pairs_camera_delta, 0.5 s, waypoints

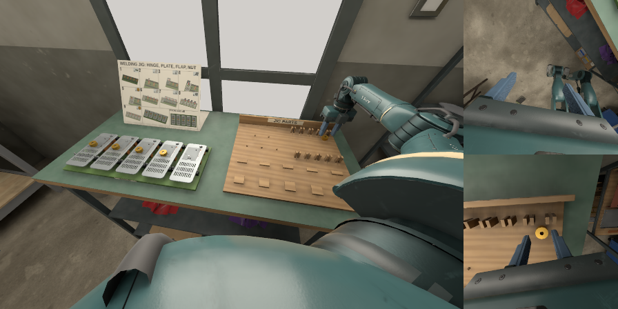R 431 -98 697, 0 70 72, 100 0 0, 42. L -419 167 218, 0 70 72, 92 -27 26, 94. Base. Head -25 46. Camera 481, 0 -70 -72

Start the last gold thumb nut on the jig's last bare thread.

R: position x=+1 y=+14 z=+16 rotation rx=+0.0 ry=+0.7 rz=+0.6 | L: position x=+0 y=+0 z=+0 | base forward=+0 left=+0 turn_left=+0.0
